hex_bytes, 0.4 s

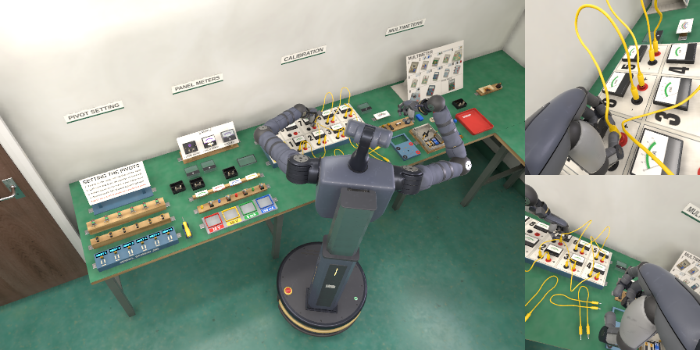R 696 1478 1439, -20 98 -5, -27 0 96, 14, tips 17 27 106, 17 67 107, 7 44 74, -10 40 66, -22 40 59. L 336 1778 1686, 29 95 -7, -36 4 -93, 1, tips 18 -34 107, 19 -55 108, 6 -45 63, -10 -43 56, -22 -42 51. Base. Camera 1851, 2 80 60, 100 -2 0

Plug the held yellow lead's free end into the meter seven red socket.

800800800800800800DBB8008008008008008008008008008008008008008008007F47FD807800800800FFF800800800800800800800800800800800800800800800800800800
